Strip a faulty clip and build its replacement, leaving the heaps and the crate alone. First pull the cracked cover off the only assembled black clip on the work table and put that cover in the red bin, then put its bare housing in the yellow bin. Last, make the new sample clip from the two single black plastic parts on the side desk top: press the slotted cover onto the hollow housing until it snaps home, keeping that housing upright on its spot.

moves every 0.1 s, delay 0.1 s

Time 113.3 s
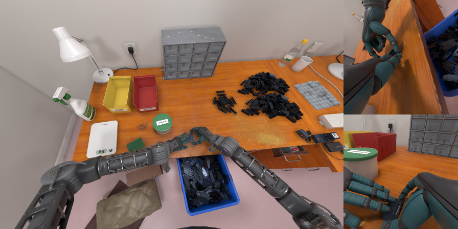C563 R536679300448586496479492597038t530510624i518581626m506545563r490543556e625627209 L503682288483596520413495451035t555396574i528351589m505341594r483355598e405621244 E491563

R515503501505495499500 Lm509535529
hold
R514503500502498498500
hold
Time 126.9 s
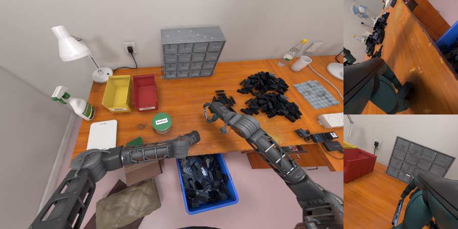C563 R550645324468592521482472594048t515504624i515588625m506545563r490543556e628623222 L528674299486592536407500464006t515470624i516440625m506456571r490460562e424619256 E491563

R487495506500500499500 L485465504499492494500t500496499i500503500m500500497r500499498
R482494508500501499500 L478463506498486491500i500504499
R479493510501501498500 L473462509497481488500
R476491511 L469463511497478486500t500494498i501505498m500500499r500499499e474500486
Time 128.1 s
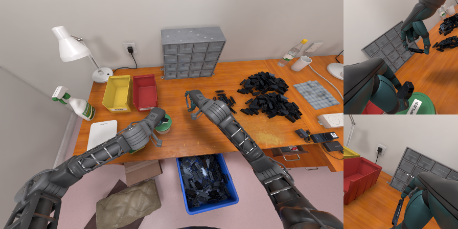C563 R523636337475594524481471594048t515504624i515588625m506545563r490543556e604634246 L486639315514596526469529409007t515469624i516440625m507455564r490457557e394617237 E491563

R486495507501501499500 L466494514498486491500m500501503
R487495506 L472494512499489493500r500501502
R490497505500500499500 L479496509499491495500r500501502
R494498502 L489498505499495497500
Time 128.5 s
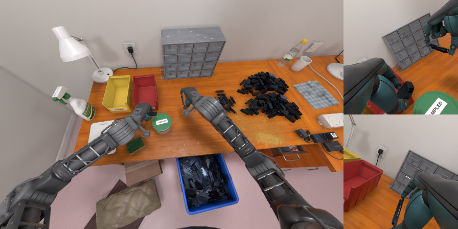C563 R517634340477594525482470594048t515504624i515588625m506545563r490543556e596635252 L471637321521594527493529405007t515470624i516439625m507456566r490459559e387615230 E491563

R499499501 L496499502500498499500
hold
hold
R500500500
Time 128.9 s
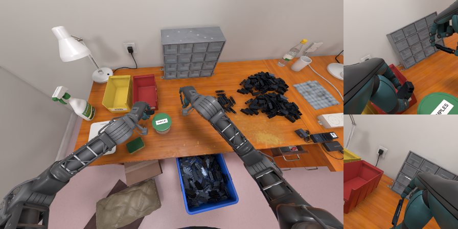C563 R516633340477594525482470594048t515504624i515588625m506545563r490543556e596634252 L470636321521594528495529405007t515470624i516439625m507456566r490459560e387615230 E491563

B501507500
B501519500
B501533500
B503546500
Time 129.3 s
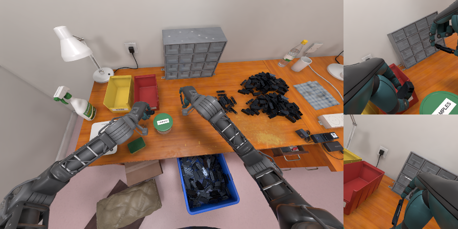C563 R517633340477594525481470594048t515504624i515588625m506545563r490543556e595634252 L470636321521594528495529405007t515470624i516439625m507456566r490459560e386615230 E491563

B504555500
B503560500
B503560501
B503557501
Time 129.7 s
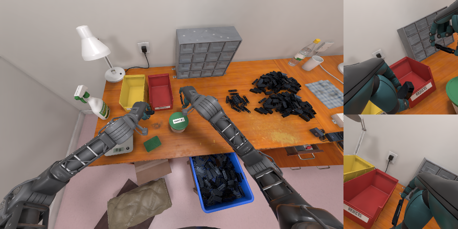C563 R516633340477594525482470594048t515504624i515588625m506545563r490543556e599635252 L470636321521594528495529405007t515470624i516439625m507456566r490459560e390615230 E491563

B503549500
B502539500
B501526500
B501512500
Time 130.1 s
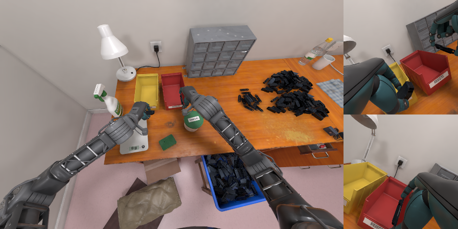C563 R516633340477594525482470594048t515504624i515588625m506545563r490543556e596634252 L470636321521594528495529405007t515470624i516439625m507456566r490459560e387615230 E491563

hold
hold
hold
hold
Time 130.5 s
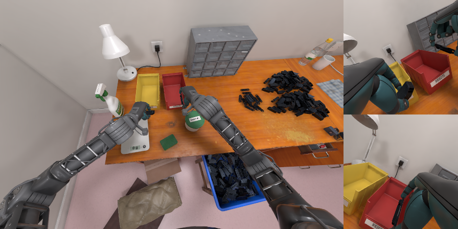C563 R517633340477594525482470594048t515504624i515588625m506545563r490543556e595634252 L470636321521594528495529405007t515470624i516439625m507456566r490459560e387615230 E491563

hold
hold
hold
hold
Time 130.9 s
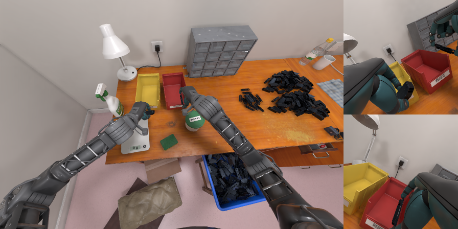C563 R516633340477594525482470594048t515504624i515588625m506545563r490543556e596634252 L470636321521594528495529405007t515470624i516439625m507456566r490459560e387615230 E491563

hold
R495502514498501498500
R491504529496502497500
R486505541494502496500
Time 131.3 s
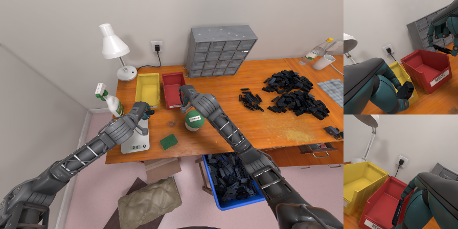C564 R515634344479595524482473594048t515504624i515588625m506545563r490543556e594634254 L470636321521594527495529405007t515470624i516439625m507456566r490459560e387615230 E491563

R484507546493502495500
R484508547493503494500
R484510547493503495500
R485517544493503495500e467474529
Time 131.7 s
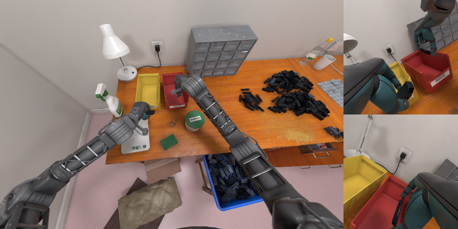C563 R508638366488598512484486598048t515504624i515588625m506545563r490543556e576625272 L470636321521594528495529405007t515470624i516439625m507456566r490459560e387615230 E491563

R487527539495502496500e476473525
R492537529498501498500e484483514
R497544518e487496503
R499548510e489504497
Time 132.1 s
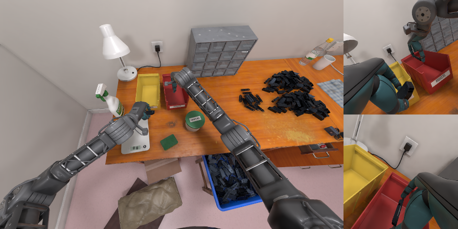C563 R505653379492599507486492599048t515504624i515588625m506545563r490543556e567617279 L470636321521594528495529405007t515470624i516439625m507456566r490459560e387615230 E491563

R499546506e490505496
R500540504e491505496
R500533501e492505497
R500526500e494504497
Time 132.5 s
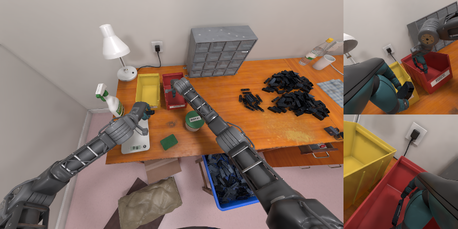C563 R504670380492599507486491599048t515504624i515588625m506545563r490543556e563619277 L470636321521594528495529405007t515470624i516439625m507456566r490459560e387615230 E491563

R500518500e496502498
R500509500
hold
hold
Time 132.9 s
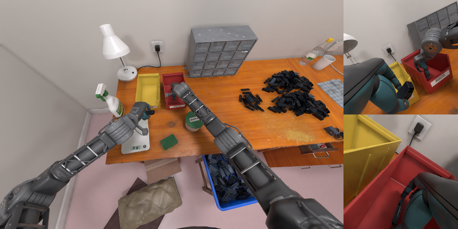C563 R504675380492599508486491599048t515504624i515588625m506545563r490543556e562619277 L470636321521594528495529405007t515470624i516439625m507456566r490459560e387615230 E491563

hold
R500501500
R500504500500501500500
R500506500
R501506500
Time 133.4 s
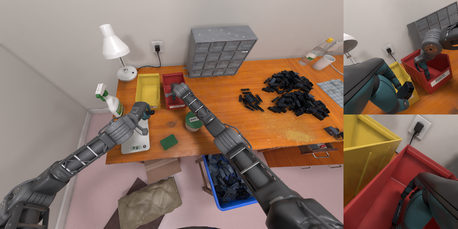C563 R504677380492599508487491599048t515504624i515588625m506545563r490543556e561619277 L470636321521594528495529405007t515470624i516439625m507456566r490459560e387615230 E491563

R501505500
R500500500
hold
hold
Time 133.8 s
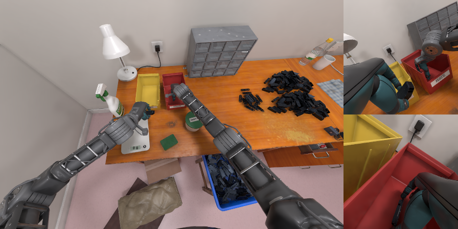C563 R505677380492599508487491599048t515503624i515587625m506545563r490543556e561619277 L470636321521594528495529405007t515470624i516439625m507456566r490459560e387615230 E491563

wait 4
Rt500505500i500495500
Rt500499500i500501500
Rt500498500i500502500
Rt500496500i500504500
Rt500493500i500509500m500499503r500499503
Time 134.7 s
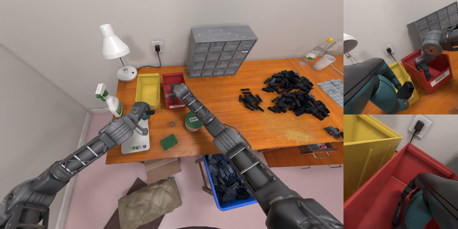C563 R505677380492599508487491599052t515501624i515590625m506545563r490543556e561620277 L470636321521594528495529405007t515470624i516439625m507456566r490459560e387615230 E491563

Ri500507500m500498507r500498506
Rt500497500i500503500m500498507r500498508
Rt500501500m500500507
Rt500502500m500500505r500500504
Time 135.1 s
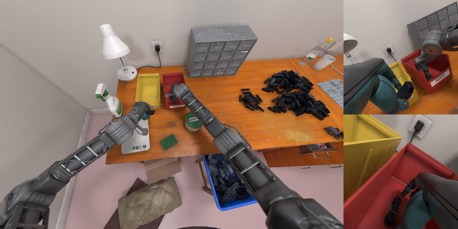C563 R505677380492599508487491599060t515495624i515597625m506543570r490540563e561619277 L470636321521594528495529405007t515470624i516439625m507456566r490459560e387615230 E491563

R500499500
R500494500
R500486500r500500501
R501475499
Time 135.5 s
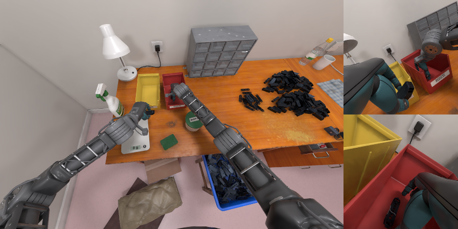C563 R504674380492599508487491599058t515497624i515597625m506543574r490541565e562619277 L470636321521594528495529405007t515470624i516439625m507456566r490459560e387615230 E491563

R501464498
R501457496m500500501 L500501507499499501500
R501451494 L499502517498499502500
R503449492 L498504530497498503500
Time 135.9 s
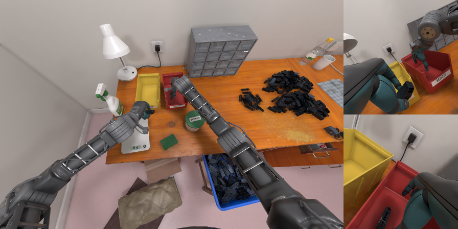C563 R505657379492599508487491599058t515497624i515597625m506543574r490541566e567619278 L470637324520594526495528404007t515470624i516439625m507456566r490459560e388615232 E491563

R504449489 L497505541496497504500
R511457481501499500500e522499499 L497506548495496505500
R519466471502498502500 L496506550494496506500t500494498m500500501
R527480463504498504500 L497507550494496506500t501493498i501504499r500499499
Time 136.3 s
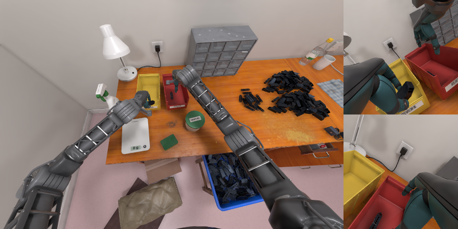C563 R509638370490599510486488598058t515497624i515597625m506543575r490541566e576619276 L468640344512597519499520402007t515469624i516439625m507456567r490459560e399614246 E491563

R530491459505498505500 L497507550494496505500t501492498i501506499m500499499r500499498e531487535
R531497458506497504500 L496509550494495505500i501507498m500499498r500499498e534484534
R531498459506497504500 L496512550495495506500t500491498i501508498m500500497r500499498e539483532
R530498462505498504500 L497521544496497505500i501509498m500500497r500499498
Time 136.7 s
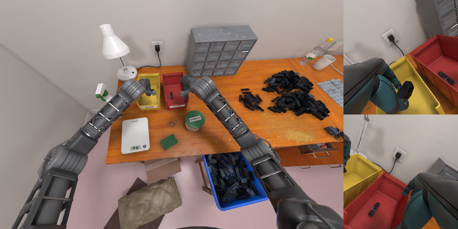C563 R522634353484597519483478596058t515497624i515597625m506543575r490541566e596627262 L466644365504599510504510401006t515469624i516439625m507455565r490458558e414607260 E491563

R526500466504498504500 L497531536i501508498
R521500472503498504500 L497539527501499501500
R516500478503498503500 L498542519
R511500486 L499541511
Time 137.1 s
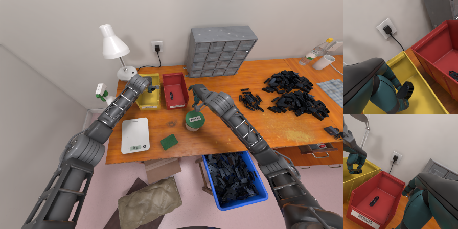C563 R531633341478594525482471594058t515497624i515597625m506543575r490541566e610629249 L465660377501600508505508400006t515469624i516440625m507455563r490457556e428606266 E491563

R505500494 L499536505
L499529501
L499521500t501491497i501506498r500500499
L500513500t501495498i501503499m500500501r500501500
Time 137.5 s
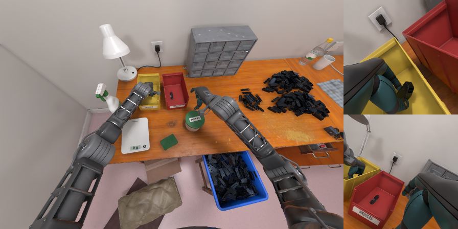C563 R533633339478594525482471594058t515497624i515597625m506543575r490541566e611628247 L465672378501600509505509401006t515469624i516440625m507455563r490457556e434608266 E491563

Lt500496499i500502500m500500502r500501502
L500501500m500500503r500501503
Li500503499m499500503
Lr500500502
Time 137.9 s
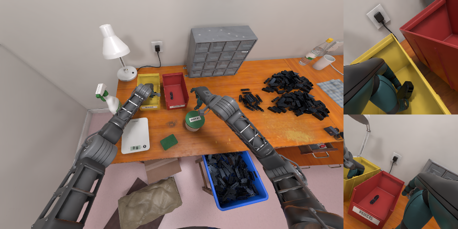C563 R533633339478594525482471594058t515497624i515597625m506543575r490541566e611628247 L464674378501600509505509401007t515469624i515439626m507456566r490458559e436608266 E491563

L500501500
L500504500
L500506500
L500506500
